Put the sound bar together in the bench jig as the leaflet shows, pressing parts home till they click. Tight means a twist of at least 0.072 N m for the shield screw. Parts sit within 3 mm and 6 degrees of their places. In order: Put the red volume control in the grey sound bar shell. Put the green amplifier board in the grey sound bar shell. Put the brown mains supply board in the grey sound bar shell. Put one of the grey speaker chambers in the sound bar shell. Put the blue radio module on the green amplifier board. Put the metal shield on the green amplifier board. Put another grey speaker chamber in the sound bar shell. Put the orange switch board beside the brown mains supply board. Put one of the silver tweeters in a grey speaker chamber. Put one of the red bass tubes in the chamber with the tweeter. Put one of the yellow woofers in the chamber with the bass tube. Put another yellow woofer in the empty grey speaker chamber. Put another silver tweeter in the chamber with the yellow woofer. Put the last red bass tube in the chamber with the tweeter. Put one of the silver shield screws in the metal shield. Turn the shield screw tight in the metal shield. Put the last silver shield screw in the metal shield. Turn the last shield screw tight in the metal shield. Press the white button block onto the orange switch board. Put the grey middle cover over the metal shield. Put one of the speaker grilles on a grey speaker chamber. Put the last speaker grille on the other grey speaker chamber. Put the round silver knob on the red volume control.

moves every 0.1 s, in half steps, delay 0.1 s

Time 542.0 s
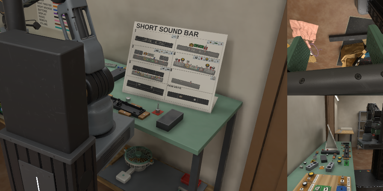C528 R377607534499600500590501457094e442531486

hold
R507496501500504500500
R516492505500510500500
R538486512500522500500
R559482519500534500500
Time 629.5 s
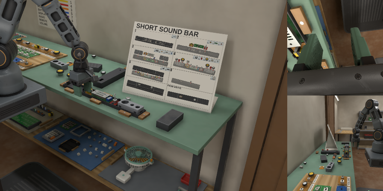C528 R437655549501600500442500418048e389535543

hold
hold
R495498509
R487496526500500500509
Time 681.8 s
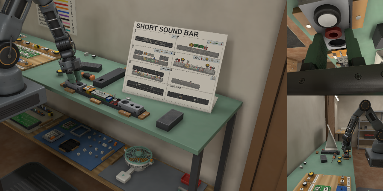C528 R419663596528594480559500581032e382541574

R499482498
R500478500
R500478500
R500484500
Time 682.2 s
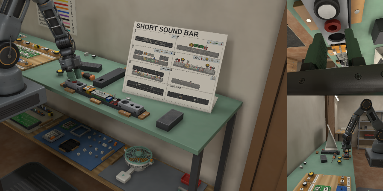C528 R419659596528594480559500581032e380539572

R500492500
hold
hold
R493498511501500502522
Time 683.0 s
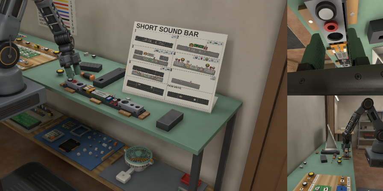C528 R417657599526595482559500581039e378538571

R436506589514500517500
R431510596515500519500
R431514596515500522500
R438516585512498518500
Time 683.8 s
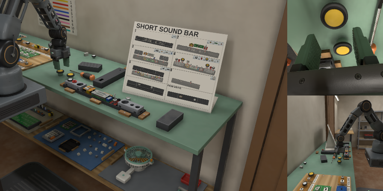C528 R391660634503600498558500581054e373544585

hold
hold
hold
hold
R497502502
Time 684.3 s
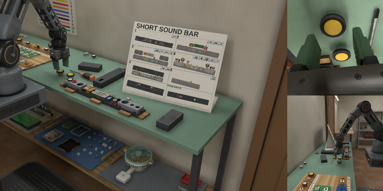C528 R389661636500600500558500581054e373545586

R494506502
R492514503
R492520503
R492522503
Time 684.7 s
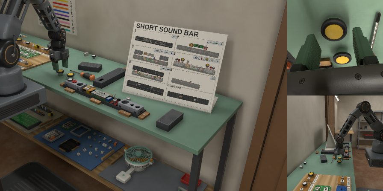C528 R388663637500600500558500581054e372546587

R494520502
R497514502
R498510501
hold
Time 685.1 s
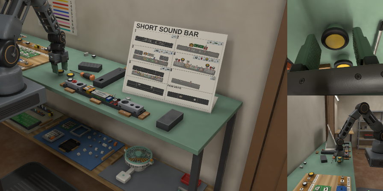C528 R387667638500600500558500581054e373548590

hold
hold
R500500500501500502460
R500500500500500500460
R500500500500500500460
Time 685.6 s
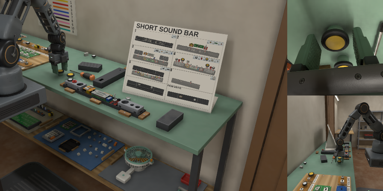C528 R387668638500600500558500581054e373549591

hold
hold
R502500499500500500460
R500500500500500500490
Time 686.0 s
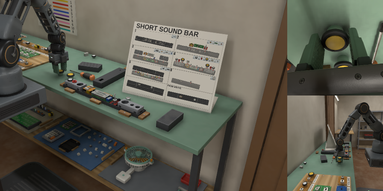C528 R387668638500600500558500581042e373549591

R500500500500500500490
R502496499500500500490
R503490498
R508478491
R518464478
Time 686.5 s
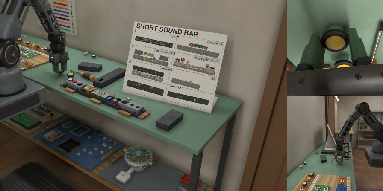C528 R387667637500600500558500581041e373548590

R530454461
R543450445
R556456432
R563464422
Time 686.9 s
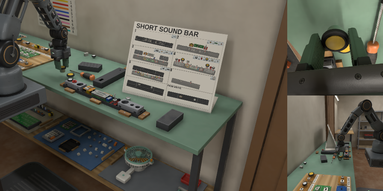C528 R392659631500600500558500581041e374542581

R568474418
R568482415
R568492415
R566502416
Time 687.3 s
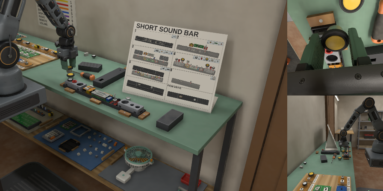C528 R408652613500600500558500581041e377536568

R563512425
R554522436
R538524452
R523522471
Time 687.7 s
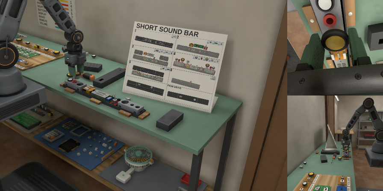C528 R421654597500600500558500581041e383536563

R512514486
R505508496
R502502499
hold
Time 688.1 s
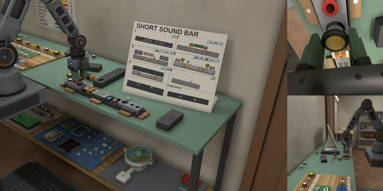C528 R424657592500600500558500581041e386537563

hold
R500500500
R500502500
R502504499
R502506499
R500508500
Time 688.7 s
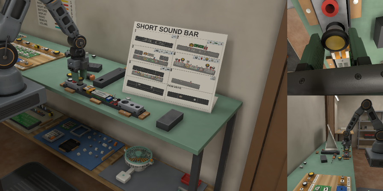C528 R424658592500600500558500581041e387538563

R500508500
R500506500
R500504500
hold
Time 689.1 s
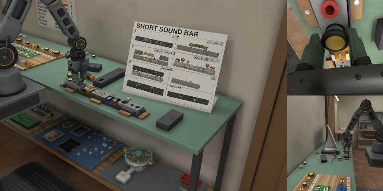C528 R424659592500600500558500581041e388538564

hold
R500500500
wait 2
R500502500
R500504500
R500508500
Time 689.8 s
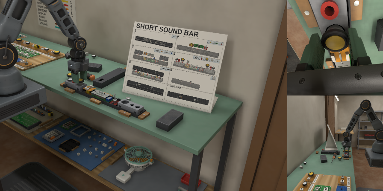C528 R424660592500600500558500581041e388539564

R500512500
R500516500
R500518500
R500520500
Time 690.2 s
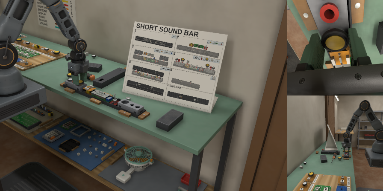C528 R424663592500600500558500581041e390540565

R500520500
R500522500
R500526500
R500526500
